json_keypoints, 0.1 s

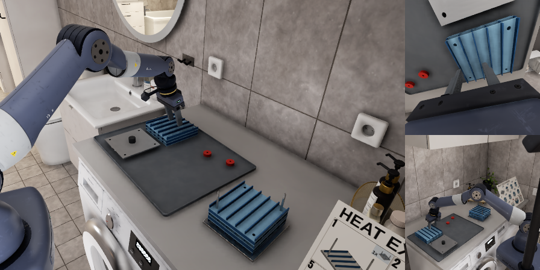R 640 378 82, 24 4 -97, -22 98 -1, 48. Base. Camera 239 -547 618, 42 75 -51, 88 -47 5
{"arm": {"points": [611.4, 372.9, 198.3, 647.3, 345.1, 82.2, 632.6, 411.2, 81.6]}, "base": [0.0, 0.0, 0.000]}

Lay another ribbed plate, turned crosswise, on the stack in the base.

{"arm": {"points": [610.1, 403.0, 196.1, 646.9, 375.8, 80.1, 632.2, 441.9, 79.8]}}
